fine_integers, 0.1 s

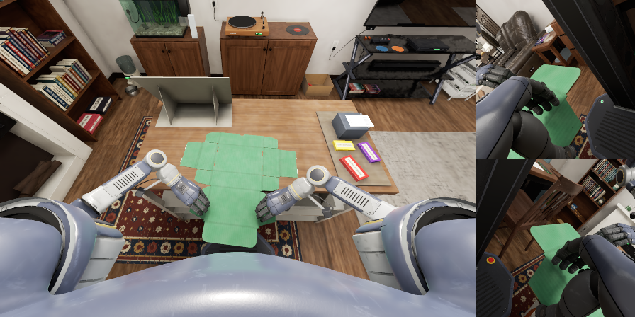R 204 -123 838, -12 24 -96, -42 87 27, 62, tips 16 7 125, 21 84 126, 4 84 125, -12 85 122, -26 84 111. L 235 170 838, -17 -21 -96, 59 76 -27, 62, tips 16 -7 125, 21 -84 126, 4 -84 125, -12 -85 122, -26 -84 111. Base. Head 0 60. Camera 73 0 1484, 51 0 -86, 0 -100 0
20355,-12275,83802,6768,-29772,-4096,6227,1571,687,12451,2097,8407,12556,406,8421,12538,-1241,8487,12171,-2641,8366,11064,23483,16976,83758,-9843,-28610,3898,6210,1573,-719,12450,2098,-8411,12555,408,-8446,12537,-1243,-8500,12164,-2640,-8367,11064,0,0,0,10,10473

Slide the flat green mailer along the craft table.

19152,-12328,83792,7140,-29660,-4098,4726,1349,1031,12450,2096,8427,12556,402,8387,12535,-1245,8468,12170,-2774,8753,10887,21684,16816,83842,-9596,-28728,3925,4715,1403,-1131,12451,2096,-8429,12555,404,-8411,12534,-1245,-8507,12163,-2773,-8754,10887,-1,4,1,38,10459
